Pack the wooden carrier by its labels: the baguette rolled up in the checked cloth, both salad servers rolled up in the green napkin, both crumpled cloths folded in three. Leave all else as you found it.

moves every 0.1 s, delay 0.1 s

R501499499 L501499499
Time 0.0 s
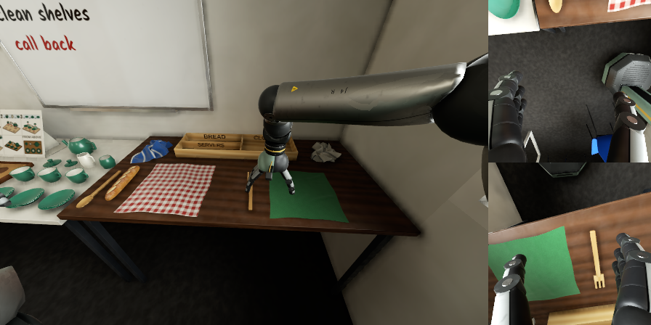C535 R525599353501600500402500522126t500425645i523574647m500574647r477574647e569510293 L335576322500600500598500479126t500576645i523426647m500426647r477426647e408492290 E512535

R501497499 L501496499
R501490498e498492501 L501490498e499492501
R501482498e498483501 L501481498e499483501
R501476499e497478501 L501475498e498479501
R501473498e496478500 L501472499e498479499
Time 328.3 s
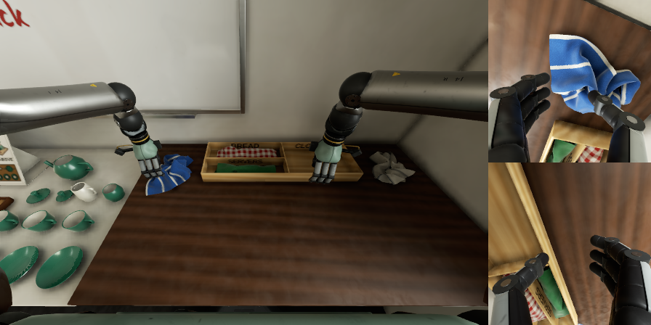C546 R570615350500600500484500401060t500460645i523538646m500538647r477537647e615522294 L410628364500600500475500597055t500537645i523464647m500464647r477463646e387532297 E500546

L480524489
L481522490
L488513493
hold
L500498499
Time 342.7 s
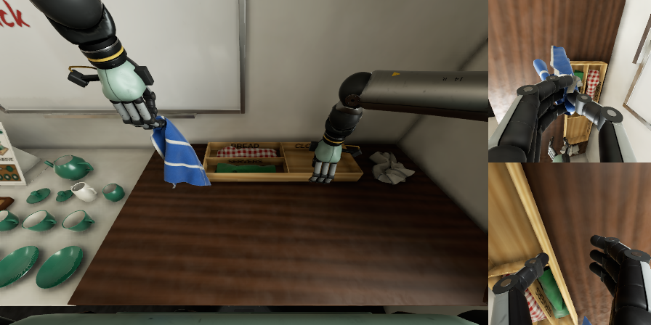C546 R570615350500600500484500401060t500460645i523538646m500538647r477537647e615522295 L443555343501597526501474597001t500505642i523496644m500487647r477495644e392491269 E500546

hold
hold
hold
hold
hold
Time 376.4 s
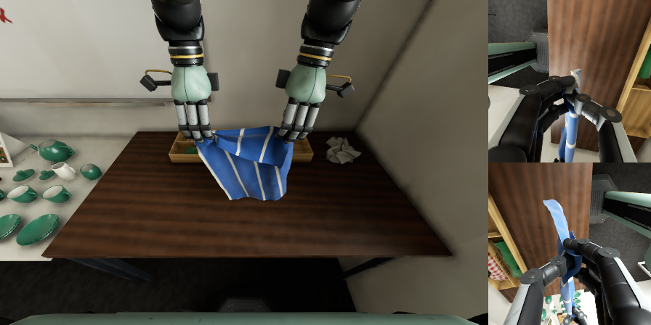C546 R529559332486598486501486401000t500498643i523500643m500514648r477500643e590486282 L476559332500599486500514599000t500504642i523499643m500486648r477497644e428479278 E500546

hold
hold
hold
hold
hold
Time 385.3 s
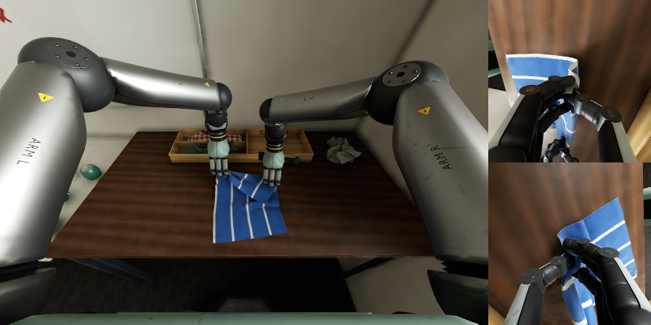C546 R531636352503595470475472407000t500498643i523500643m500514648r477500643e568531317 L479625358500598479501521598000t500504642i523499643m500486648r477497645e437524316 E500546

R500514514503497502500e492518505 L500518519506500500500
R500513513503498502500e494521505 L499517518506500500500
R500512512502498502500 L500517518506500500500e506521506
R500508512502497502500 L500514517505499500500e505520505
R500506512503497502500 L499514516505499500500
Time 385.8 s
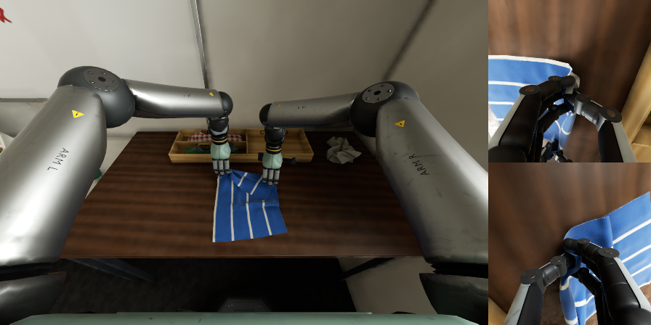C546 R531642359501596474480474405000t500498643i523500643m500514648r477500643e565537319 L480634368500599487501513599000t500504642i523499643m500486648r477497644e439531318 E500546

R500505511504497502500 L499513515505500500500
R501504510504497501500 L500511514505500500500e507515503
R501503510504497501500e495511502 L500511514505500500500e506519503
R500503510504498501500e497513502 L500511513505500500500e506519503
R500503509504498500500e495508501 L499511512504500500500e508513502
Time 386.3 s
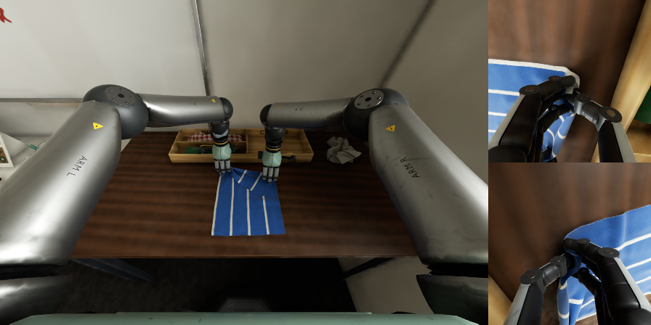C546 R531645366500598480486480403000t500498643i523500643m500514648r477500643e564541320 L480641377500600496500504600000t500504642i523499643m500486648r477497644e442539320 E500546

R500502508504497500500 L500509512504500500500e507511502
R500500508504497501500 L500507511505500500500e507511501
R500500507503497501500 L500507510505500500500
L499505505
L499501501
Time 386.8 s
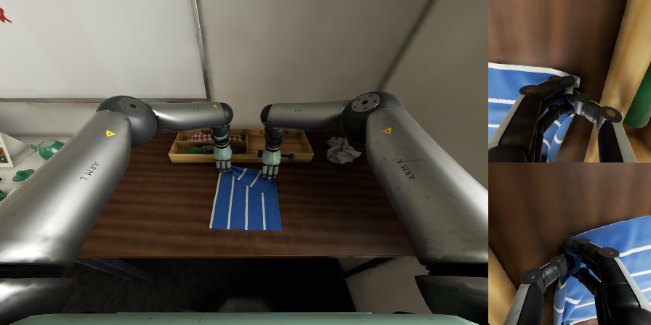C546 R531646371500599486491486401000t500498643i523500643m500514648r477500643e563542320 L480646384500600503500497600000t500504642i523499643m500486648r477497644e444544320 E500546

hold
hold
hold
L500499499
R501499499
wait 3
R501499500t500508495i500501501m500485495r500501500 Lt500493496i500499500m500512495r500501499
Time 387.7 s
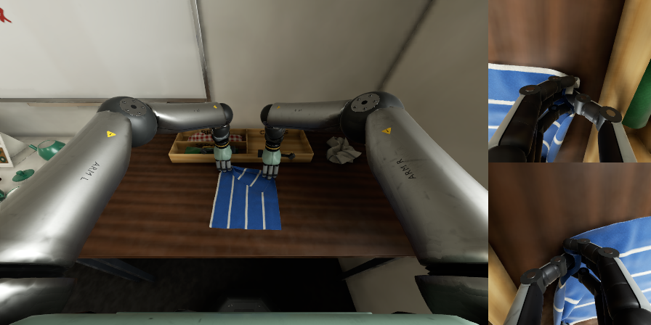C546 R531646371500599486491486401000t500498643i523500643m500514648r477500643e563542320 L480646384501600503500497600000t500504642i523499643m500486648r477497644e444545320 E500546

R500499501t500498499i500508503m500493497r500508502 Lt500502500i500493502m500505497r500494501
R500499501t500487501i500515503m500501498r500515503 Lt500512502i500486503m500498499r500488502
R500499501t500483502i500516503m500504498r500517503 Lt500515503i500485503m500496499r500486502
R500499501501500500500t500482503m500505499 Lt500515503m500494500
R500499502t500494502i500501501m500499500r500501501 Lt500505502i500498501m500499500r500498501
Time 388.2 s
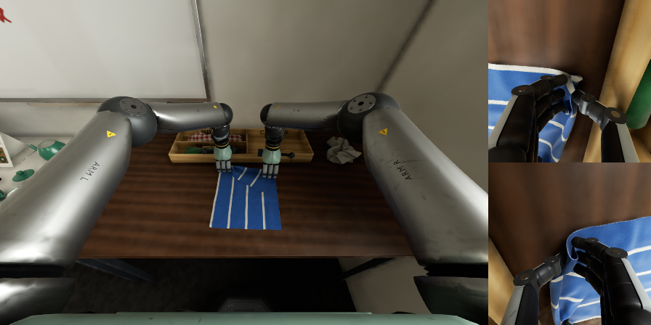C546 R531646373500599486491486401011t500487644i523514646m500515647r477514646e562543320 L480646384500600503500497600012t500514644i523486646m500485647r477486646e444545320 E500546

R500498502t500497500i500501500m500501500r500501500 L500498498t500504500i500498500m500499500r500498500
R500497502t500497500i500504500m500503500r500503500 L500497498t500505500i500495500m500496500r500495500
R501496503t500493500i500508500m500508500r500508500 L499496498t500508500i500491500m500492500r500491500e503504500
R500495503t500490500i500511500m500510500r500511500 L500495498t500510500i500489500m500489500r500489500e500505501
R500493502t500491500i500509500m500509500r500510500 L500493497t500508500m500492500e502503500
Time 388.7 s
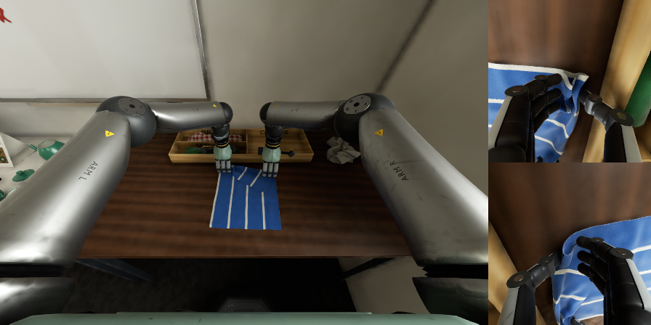C546 R532645375500599486491486401024t500478645i523520647m500520647r477520647e560543320 L480645384500600503500497600027t500523645i523479647m500478647r477478647e443545320 E500546

R500491501t500500499i500500499m500499500r500500499 L500491497t500501500i500499500m500500499r500501500
R500488499503499500500t500499500i500501500m500501500r500501500 L500487497t500502500i500499500m500499500r500499500
R500484497505498500500t500497500i500503500m500503500r500503500 L499484496499500500500t500504500i500496500m500496500r500496500
R501478496506498500500t500492500i500508500m500508500r500508500 L500479494498500500500t500508500i500492500m500492500r500491500
R501476496506498500500t500489500i500510500m500511500r500510500 L500476493t500509500i500491500m500491500r500491500
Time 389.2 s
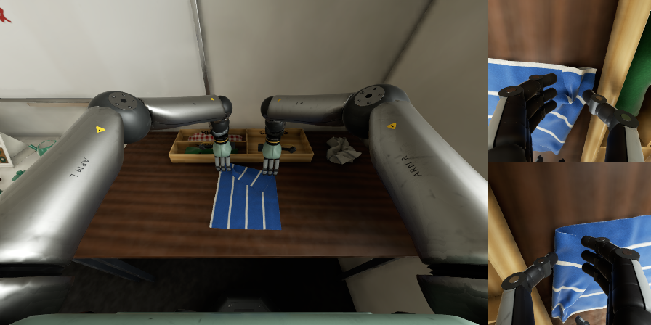C546 R531639376500600491493491401036t500473645i523526646m500526647r477526646e563539319 L480639383501600502500498600039t500529645i523472647m500472646r477472647e442542320 E500546

R501478495506498500500i500508500m500508500 L500477493498500500500
R500483494506498500500t500499500i500501500m500501500r500499500 L500483491t500501500i500499500m500499500r500500499
R499489493t500498500i500501500m500501500r500501500e511496497 L500489489t500502500i500498500m500498500r500498500
R500493490t500497500i500503500m500502500r500503500 L499493485500501500500t500502500i500498500m500498500r500498500
R499496485i500503500m500503500r500504500 L499495481t500503500
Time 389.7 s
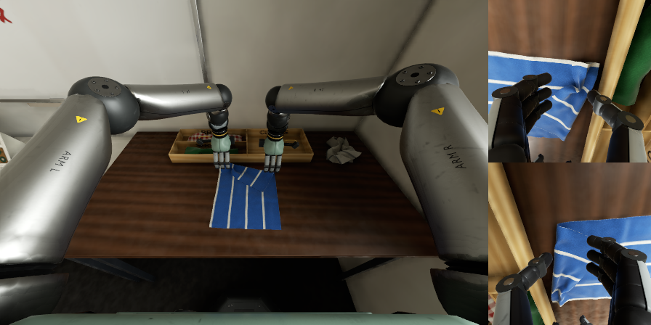C546 R531630373500600500496500400052t500465645i523534646m500534647r477533646e573530316 L479630378500600501501499600053t500536645i523465647m500465646r477465646e437534319 E500546

R499496480 L499496476499501500500
R499496474 L499497471
R499496470 L499497467500501500500
R499497466 L498497463
R498498463 L498497459500501500500
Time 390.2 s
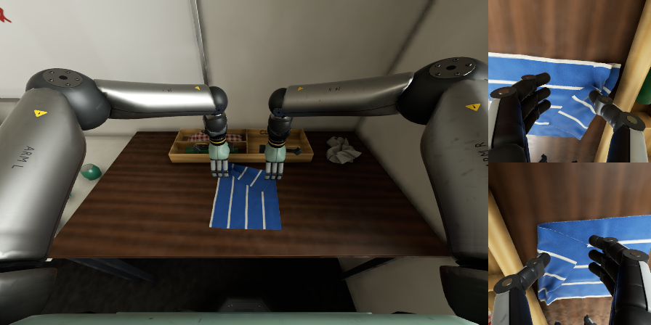C546 R531628359500600500496500400056t500462645i523536646m500536647r477536646e583527314 L479628362500600501503499600056t500538645i523464647m500464646r477464647e425531316 E500546

R498498460 L498498457e480496494
R498499461 L498499458499501500500e483495494
R499499475 L499499473
R500499491 L500499490
R500500499
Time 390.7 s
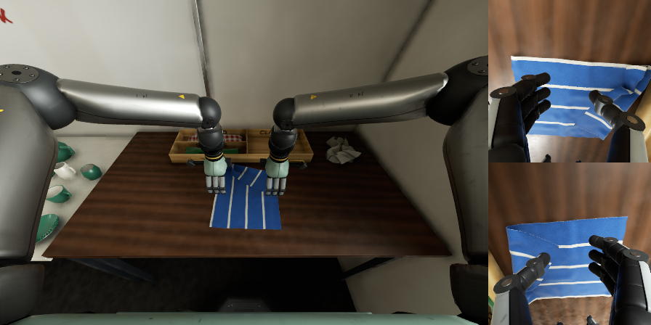C546 R530628345500600501496501400056t500462645i523536646m500536647r477536646e589526312 L478628347500600500504500600056t500538645i523464647m500464646r477464647e417530314 E500546

hold
hold
L500499498
hold
L501499498
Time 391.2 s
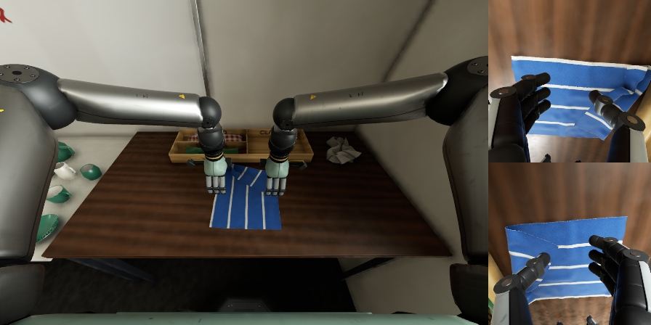C546 R530628345500600500496500400056t500462645i523536646m500536647r477536646e589526312 L478628347500600500504500600056t500538645i523464647m500464646r477464647e417530314 E500546

hold
hold
hold
R500511498 L499512497
R500523497 L498524495
R500529497e495515506 L498529495
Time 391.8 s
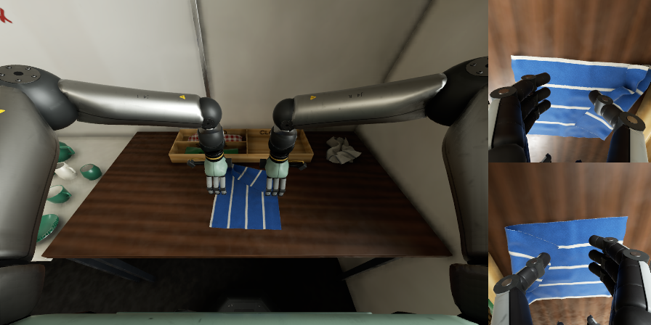C546 R530632345500600500496500400056t500462645i523536646m500536647r477536646e589529313 L478632346500600500504500600056t500538645i523464647m500464646r477464647e417533315 E500546

R499527497 L498526496
R500515497 L499515497
hold
R500499498
hold
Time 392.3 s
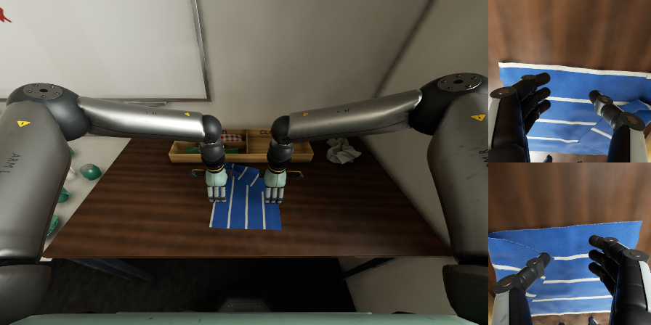C546 R530641344500600500496500400056t500462645i523536646m500536647r477536646e588533314 L478641345500600500504500600056t500538645i523464647m500464646r477464647e417537315 E500546

hold
hold
R500499500
L500499500
hold
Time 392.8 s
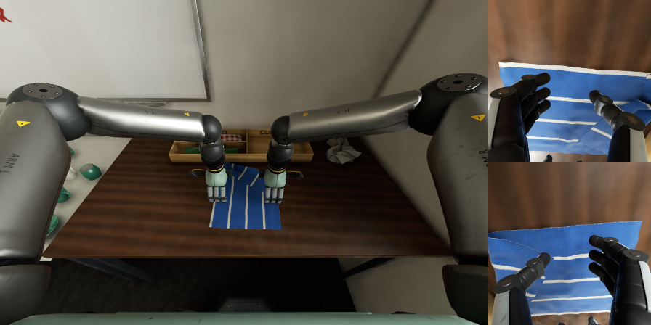C546 R530641344500600500496500400056t500462645i523536646m500536647r477536646e588533314 L478641345500600500504500600056t500538645i523464647m500464646r477464647e417537315 E500546

hold
hold
R500506499 L500506499
R500512499 L500512499
R500514499 L499514499
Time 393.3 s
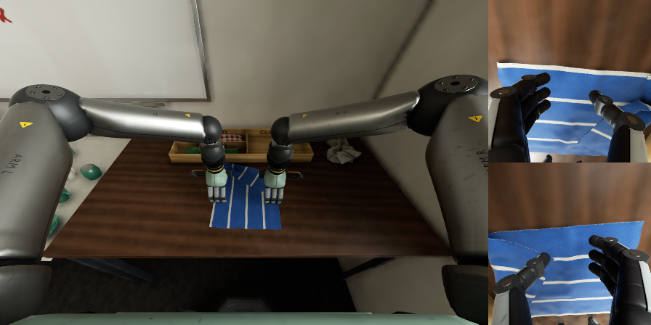C546 R530642344500600500496500400056t500462645i523536646m500536647r477536646e587533314 L478642345500600500504500600056t500538645i523464647m500464646r477464647e417537316 E500546

R500512500 L500512499
R500510499 L500510499
R500508498 L500508498
R500505499 L500506499
R499504500 L500504499
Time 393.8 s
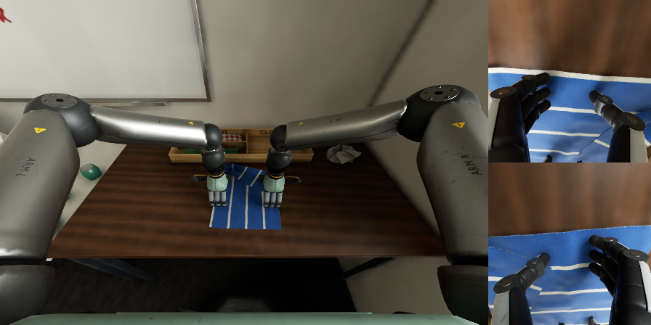C546 R530649344500600500496500400056t500462645i523536646m500536647r477536646e586538315 L478649345500600500504500600056t500538645i523464647m500464646r477464647e418542317 E500546

R499503499 L499503499
R500503499 L499503499
R500502499
R500502499 L500503499
Rm500501500 Lr500499500
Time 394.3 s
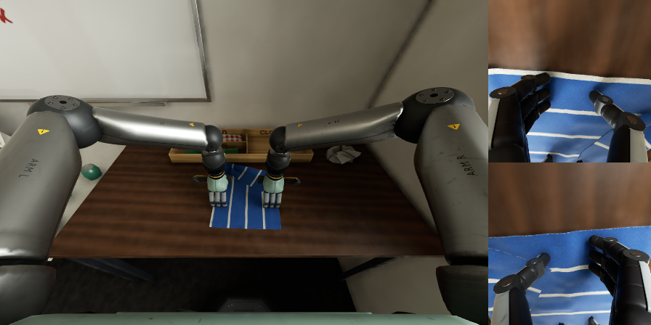C546 R530650344500600500496500400056t500462645i523536646m500536647r477536646e586539316 L478649345500600500504500600056t500538645i523464646m500464646r477464646e418543317 E500546

hold
Ri500501501
hold
Rt500502500i500499500m500499500r500498500 L499503499t500498500i500501500m500501500r500501500
R500502500t500504500m500498500 L499503500t500496499i500502500m500502500r500502500
R500503501t500509499i500495500m500495500r500495500 Lt500490499i500505500m500505500r500505500
Rt500515497i500492499m500492499r500492499 L500503501t500485497i500508499m500508499r500508499
R500503501t500517497i500490499m500491499r500491499 Lt500484497i500510499m500510499r500510499
R501503502t500515497i500490499m500490499r500491499 L500503502t500486497i500510499m500510499r500510499
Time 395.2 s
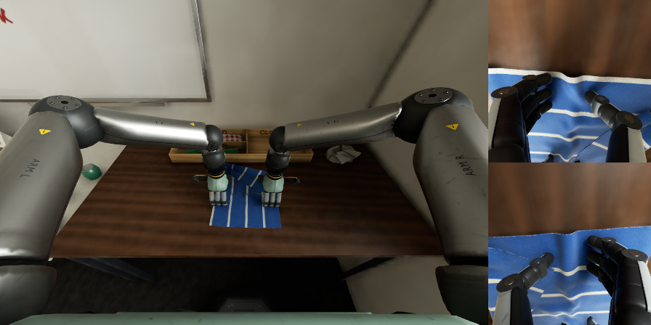C546 R530650345500600500496500400043t500471644i523532646m500532646r477531646e586539317 L478649346500600499504501600043t500529644i523468646m500468646r477468646e419543318 E500546

R501503502t500512497i500491499m500491499r500491499 L499503502t500489497i500509499m500509499r500509499
Rt500507499i500493500m500493500 L499503502t500493499i500507500m500507500r500507500
R500502502t500502500i500495500m500495500r500495500 Lt500497500
Rt500498502i500497501 L500502501t500501502
R501502502t500497502m500499501r500499501 L500502502i500502501
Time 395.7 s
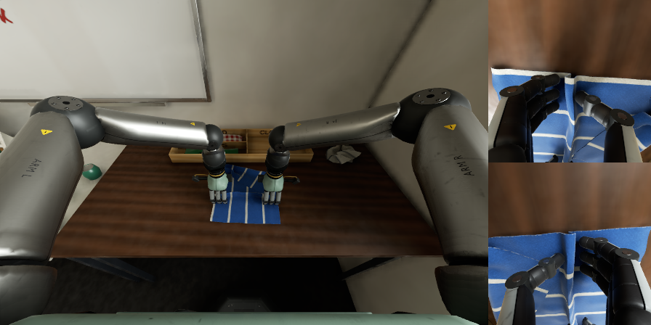C546 R530650346500600499496499400020t500483641i523522645m500521645r477521645e585539317 L478650347500600499504501600020t500516641i523478645m500478645r477478645e419543318 E500546

R501502502t500496502i500500501m500500501r500500501 L500502502t500503502i500501501m500500501r500501501
R501502503t500495503i500502502m500501502r500501502 L500502502t500501501m500501501
Rt500497502i500502501m500501501r500501501 Lt500497499i500503500m500503500r500503500
R501503502t500503500i500499500m500499500r500499500 L500503502t500494499i500504500m500504500r500504500
R501503502t500510497i500495499m500495499r500495499 L500503502t500490497i500507499m500507499r500507499
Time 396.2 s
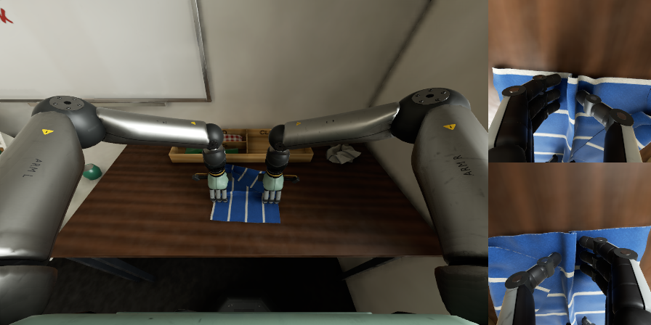C546 R530650347500600500496500400025t500480644i523523646m500522646r477522646e585539317 L478650348500600499504501600019t500517642i523480645m500480645r477480645e420543318 E500546

R501503502t500514495i500492498m500492498r500492498 L500503502t500490497i500507499m500507499r500507499
R501503502r500492498 Lt500491497i500506499m500506499r500506499
R500502502t500509497i500494499m500493499r500493499 L500502501t500493498i500505499m500505499r500505499
R500501502t500506499i500495500 L500502501t500495499i500504500m500504500r500505500
R500501502t500504499i500496500m500496500r500496500 L500501501i500504500m500504500r500504500
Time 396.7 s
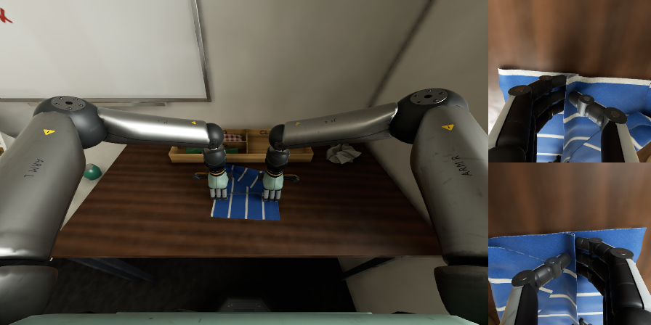C546 R530650348500600500496500400003t500493640i523514644m500514644r477513644e585539317 L478650349500600500504500600001t500506640i523488644m500488644r477488644e420543318 E500546

Rt500504499i500496500m500496499r500496499 L500501501t500497499i500503500m500504500r500504500
R501501501t500504499i500496500m500496500r500496500 L500502502t500496499i500504500m500505500
R501501502 Lt500495499r500503500
R501501502t500504499m500495500r500498500 L500502501m500505499
R500501502t500505499i500498500m500494499r500498500 L500502502t500494498i500502500m500506499r500503500
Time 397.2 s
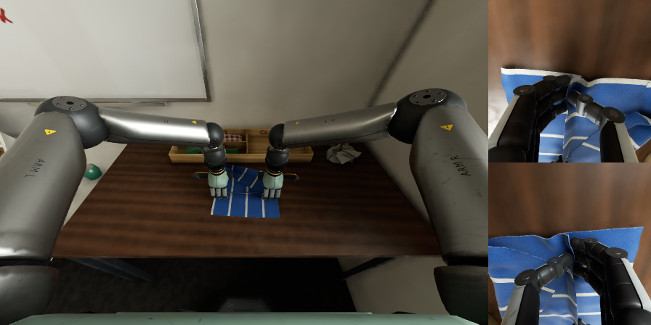C546 R530650349500600500496500400000t500495640i523509644m500512645r477509644e584540317 L478650350500600500504500600000t500506641i523493644m500488645r477492644e420543318 E500546

Ri500497500r500498500 L500502502i500503499m500507498r500503499
R500502501t500506498r500498500 Lt500494497
R501502501m500493498r500497499 L500502501m500508498
Rt500506497i500498499m500492498 Li500501500
Rt500507497
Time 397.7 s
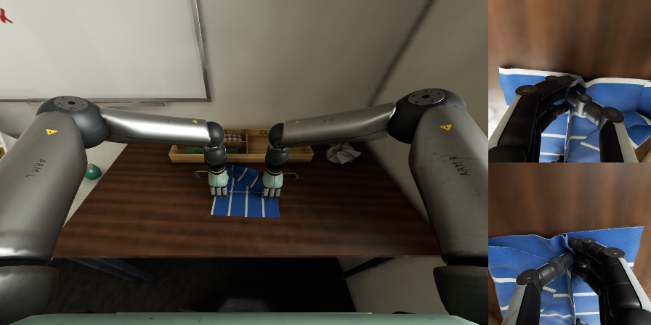C546 R530650350500600500496500400000t500496641i523507644m500513645r477506644e584540317 L478650351500600500504500600000t500505641i523495643m500488645r477494644e421543318 E500546

hold
Ri500499500 Lt500493497
hold
Ri500499500m500491498
Rr500498500 Li500501500
Lr500502500
R500501500i500499500 Lm500509498
R501497500 L500497500
R501492500 L499492500
R500486500t500507497i500498500 L499487500i500501500r500502499
R500482499m500490497r500498499 L499483499t500492497m500509497r500503499e502489499
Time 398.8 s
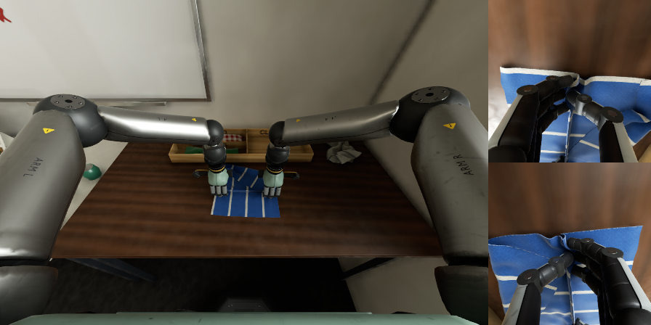C546 R530648350500600500496500400000t500496641i523505644m500513646r477505644e584539316 L478648351500600500504500600000t500505641i523496644m500488646r477495644e420542317 E500546

R501480498501499500500t500508496 L500481500501500500500
R502479499502499500500 L501480500502500500500i500501500m500510497
R502478499r500497499 L501478501502499500500t500492496
R501476500502500500500e502484495 L501477501502499500500i500502500r500503499
R502474500502500500500 L501475501502500500500t500491496
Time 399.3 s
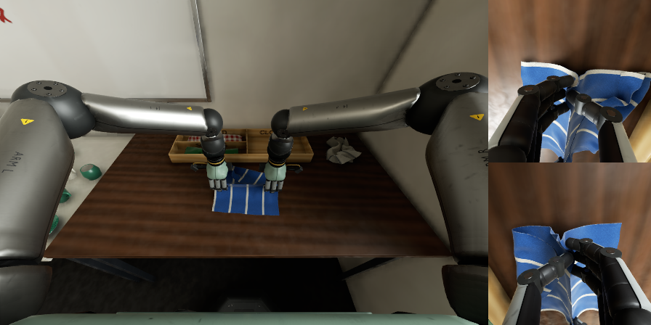C546 R530637350500600502497502400000t500496642i523504644m500513647r477505644e587532314 L478637352500600502503498600000t500505642i523497644m500488647r477495644e419536316 E500546

R503473500502500500500 L501473500502500500500
R503472501m500489497 L502471501502499500500m500511497
R503471501501499499500 L503471501m500512496r500504498
R504469501502499499500i500499500 L503469501501500500500e505479495
R504467502t500509496 L503467501502500500500t500490495i500501499e508470492
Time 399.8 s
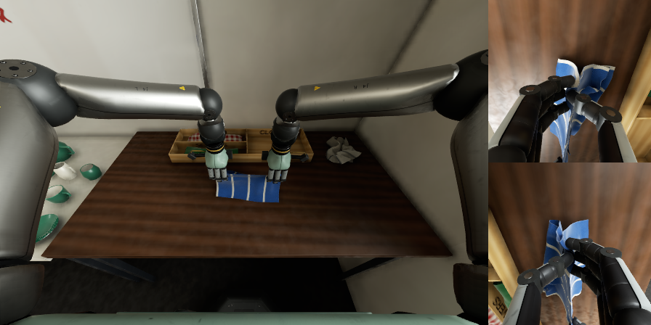C546 R532620351500600506498506400000t500496642i523503644m500512647r477504644e590521309 L480621353501600506503494600000t500505642i523498644m500487647r477495644e418525313 E500546

R505464502502500500500 L504464501502499500500r500504499e508471491
R506463501502500500500 L505463501502499500500e507477491
R506462501502499500500r500497499 L505462501502500500500e509474489
R505460503502499500500i500499500e499474486 L505460502502500500500e510472488
R506457503m500488496e496469483 L505457502502499500500e510475488
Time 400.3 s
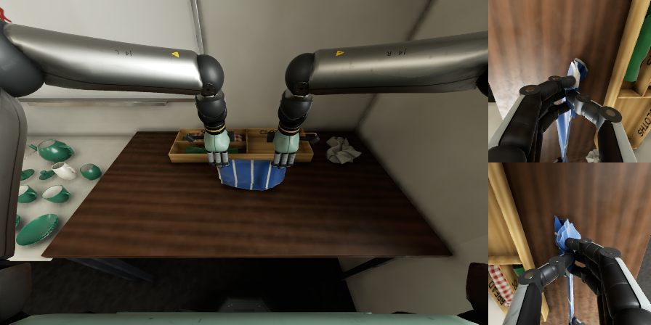C546 R534602353500600509499509400000t500497642i523503644m500513647r477505644e592513304 L482603354500600509502491600000t500504642i523499643m500487647r477496645e421513308 E500546

R506456503502500500500e496473483 L505456501502499500500e512474486
R506455503e494474482 L506454502e515471483
R507453503502499500500e491472481 L506453502502500500500e516474484
R507451504t500510496r500496499e491475482 L507451502502500500500e518474482
R506454503502500500500e489478483 L506453502e520474481
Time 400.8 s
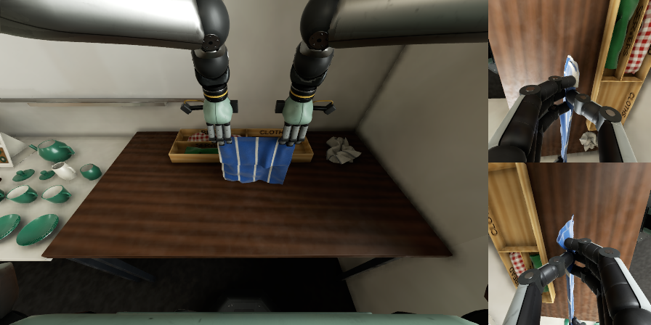C546 R538575356500599513500513401000t500496642i523502644m500513648r477504645e590495292 L486576356500599513501487599000t500504642i523499643m500487648r477496645e428495297 E500546

R504471502t500510495e491485489 L504470501501499500500e515484487
R502489500i500499499m500487495r500496498 L501489499
Rt500510494
Lm500513495
Ri500499500r500496498
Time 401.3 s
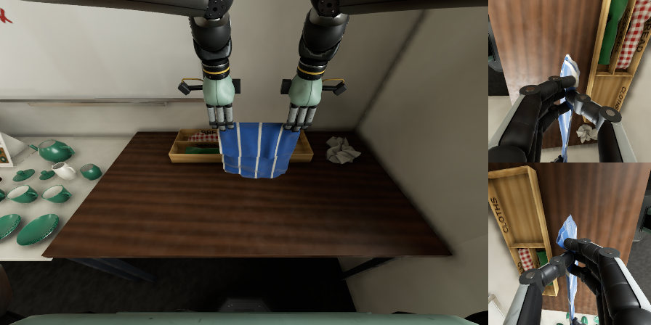C546 R539568356500599514500514401000t500497643i523501643m500513648r477504645e588491288 L487568357500599514500486599000t500504642i523499643m500487648r477496645e432490293 E500546

hold
hold
Rt500510495
hold
hold
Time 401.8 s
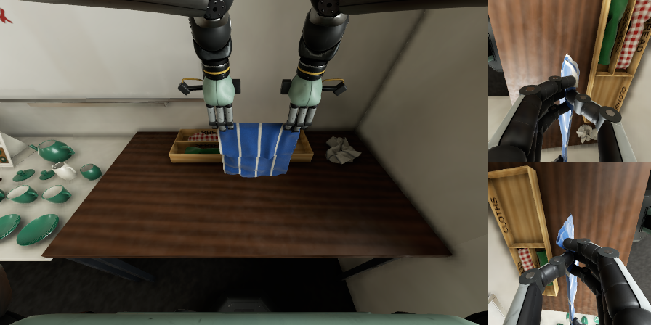C546 R539568356500599514500514401000t500497643i523501643m500513648r477504645e588491288 L487568357500599514500486599000t500504642i523499643m500487648r477496645e432490293 E500546

hold
hold
hold
hold
L499500499
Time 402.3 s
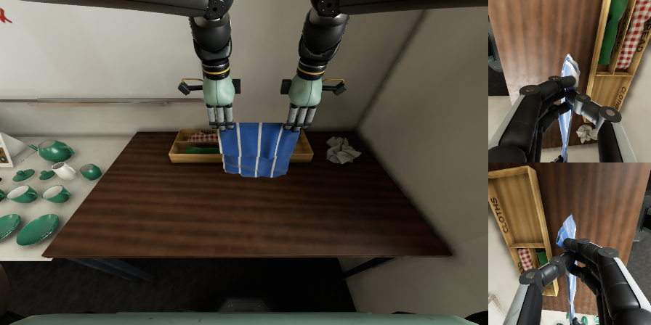C546 R539568356500599514500514401000t500497643i523501643m500513648r477504645e588491288 L487568357500599514500486599000t500504642i523499643m500487648r477496645e432490293 E500546

hold
hold
hold
hold
hold
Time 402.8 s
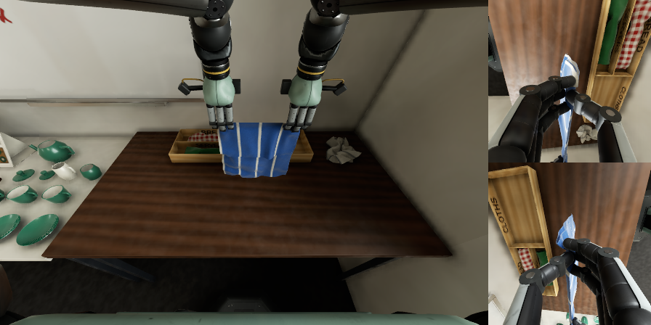C546 R539568356500599514500514401000t500497643i523501643m500513648r477504645e588491288 L487568357500599514500486599000t500504642i523499643m500487648r477496645e432490293 E500546

hold
hold
hold
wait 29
B501499500
B507494500
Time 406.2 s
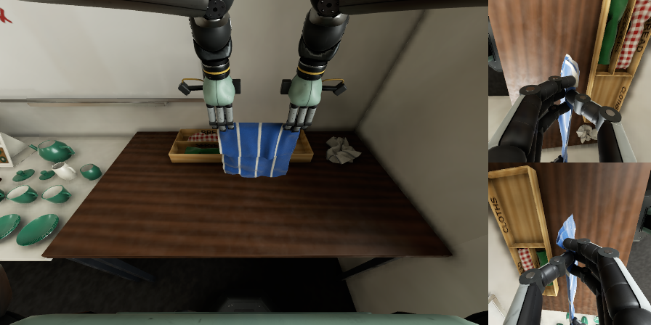C546 R539568356500599514500514401000t500497643i523501643m500513648r477504645e588491289 L487568357500599514500486599000t500504642i523499643m500487648r477496645e432490294 E500546

B517485499
B529475498
B537468498
B543463498
R503500500500500500500 B544462498
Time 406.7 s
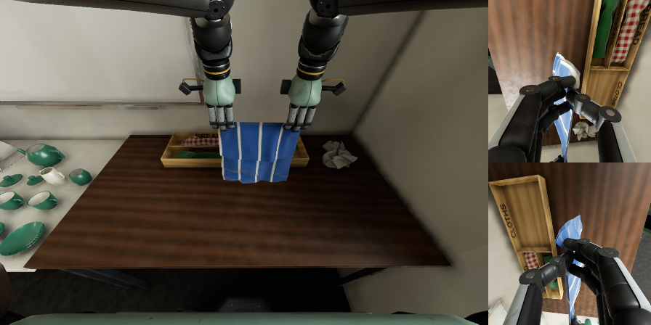C546 R540568357500599514500514401000t500497643i523501643m500513648r477504645e589491290 L487568358501599514500486599000t500504642i523499643m500487648r477496645e434490295 E500546

B542464498
B536469498
B527477499
B516486499
hold
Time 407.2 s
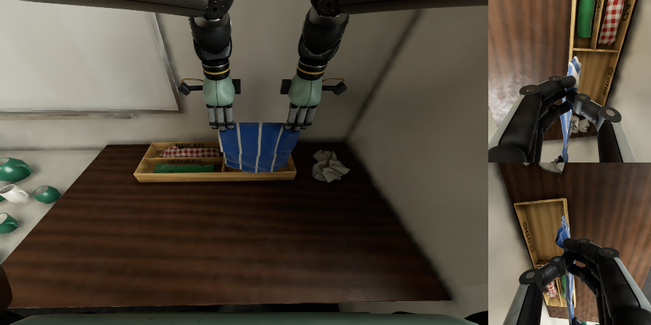C546 R539568356500599514500514401000t500497643i523500643m500513648r477504645e587490287 L487568356500599513500487599000t500504642i523499643m500487648r477496645e431490292 E500546

R497498496
hold
hold
hold
hold
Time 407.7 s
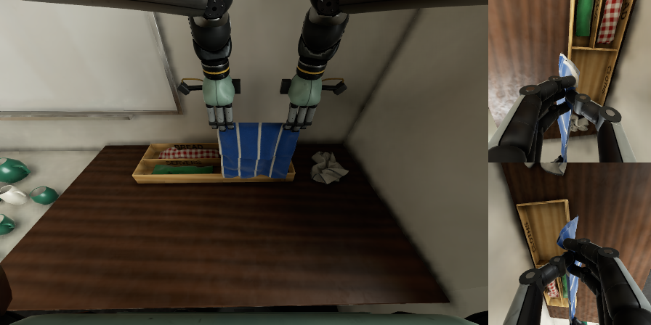C546 R539568356500599514500514401000t500497643i523500643m500513648r477504645e588491289 L487568357500599514500486599000t500504642i523499643m500487648r477496645e433490294 E500546

hold
hold
hold
hold
R500500499 L500500499
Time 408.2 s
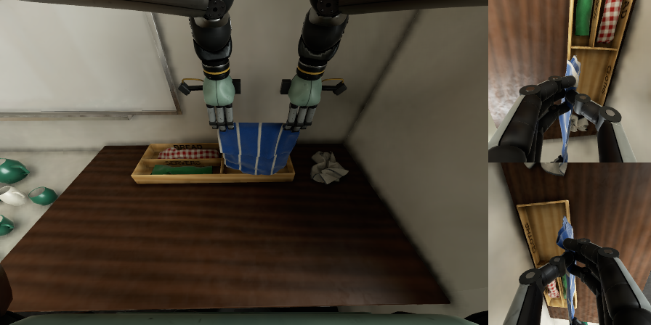C546 R539568356500599514500514401000t500497643i523500643m500513648r477504645e588491288 L487568357500599514500486599000t500504642i523499643m500487648r477496645e432490293 E500546

hold
hold
hold
hold
hold
